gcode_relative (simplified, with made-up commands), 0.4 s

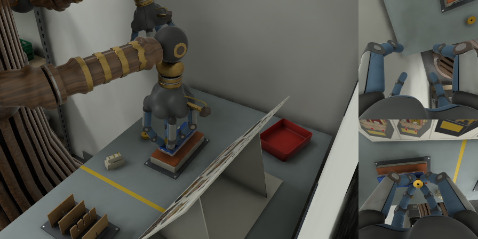R 389 -296 887, -1 0 -100, -100 10 1, 24, tips 0 -21 179, 21 0 179, -1 22 179, -23 0 179. L 432 47 973, 27 -14 -95, -29 -95 6, 108, tips 0 64 179, 64 0 179, 0 -64 179, -64 0 179. Base. Camera 246 -990 1485, 19 78 -60, 97 -22 2

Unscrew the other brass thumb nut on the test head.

T1 G91 G1 X-0.3 Y0.0 Z0.4 A0.2 B-0.3 C-30.9 S32.9
T1 M100 (thumb) 0.0 -6.6 -0.1
T1 M100 (index) 6.2 -0.2 -0.3
T1 M100 (middle) 0.3 6.6 -0.1
T1 M100 (ring) -6.6 0.5 -0.3
T2 G91 G1 X0.0 Y0.0 Z0.0 A0.0 B0.0 C0.0 S108.1
